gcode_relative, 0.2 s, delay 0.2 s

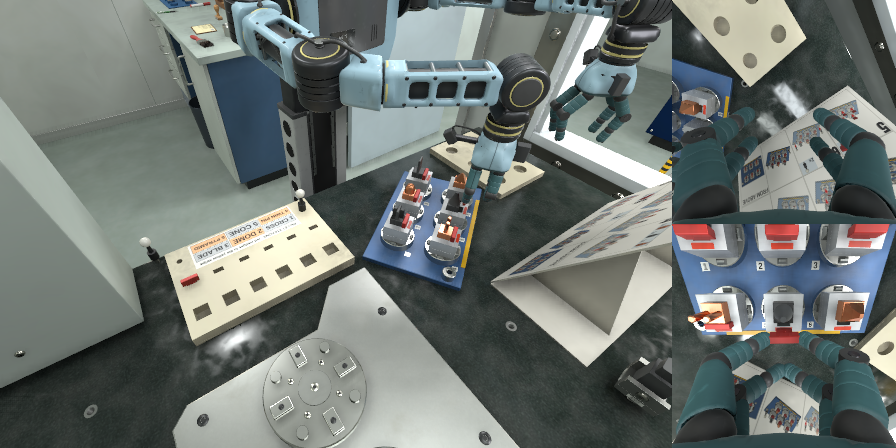R 561 -19 117, 0 1 -100, -52 86 1, 25, tips 19 -20 130, 19 21 131, -19 5 126, -19 -5 126. L 600 201 200, 0 0 -100, 66 75 0, 60, tips 19 38 131, 19 -38 131, -19 -38 131, -19 38 131. Base. Camera 819 -531 548, -59 39 -71, 57 82 -2

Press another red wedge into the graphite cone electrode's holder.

T1 G91 G1 X-0.4 Y0.4 Z-0.7 A0.0 B0.0 C0.0 S10.7
T2 G91 G1 X0.0 Y0.0 Z0.0 A0.0 B0.0 C0.0 S59.4
